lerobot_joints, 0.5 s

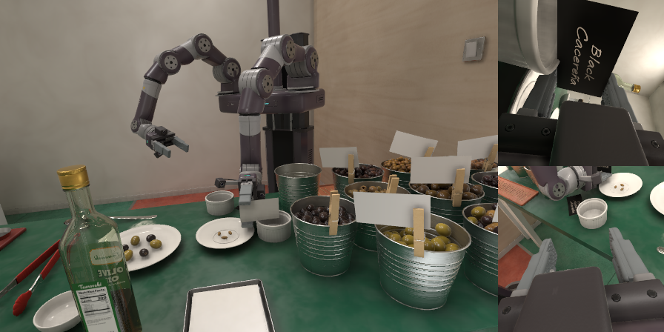R joints 17 51 49 55 -112 -78 25, 467 -101 168, 2 94 -34, 100 -3 -1, 68. L joints -2 79 37 61 36 -79 88, 584 297 72, 83 54 -14, 12 8 99, 56. Torso joints 768. Camera 1052 690 376, -75 -60 -29, -61 79 -7
{"right_j1.pos": 16.9, "right_j2.pos": 51.5, "right_j3.pos": 48.8, "right_j4.pos": 55.4, "right_j5.pos": -112.2, "right_j6.pos": -78.1, "right_j7.pos": 24.6, "right_grip.pos": 72, "left_j1.pos": -2.1, "left_j2.pos": 78.7, "left_j3.pos": 36.8, "left_j4.pos": 60.6, "left_j5.pos": 35.6, "left_j6.pos": -78.7, "left_j7.pos": 87.7, "left_grip.pos": 59, "t1.pos": 767.8}

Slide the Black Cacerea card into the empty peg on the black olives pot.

{"right_j1.pos": 16.9, "right_j2.pos": 51.4, "right_j3.pos": 48.8, "right_j4.pos": 55.4, "right_j5.pos": -112.2, "right_j6.pos": -78.1, "right_j7.pos": 24.6, "right_grip.pos": 72, "left_j1.pos": -0.8, "left_j2.pos": 72.8, "left_j3.pos": 37.3, "left_j4.pos": 65.6, "left_j5.pos": 34.3, "left_j6.pos": -70.5, "left_j7.pos": 88.9, "left_grip.pos": 56, "t1.pos": 767.9}
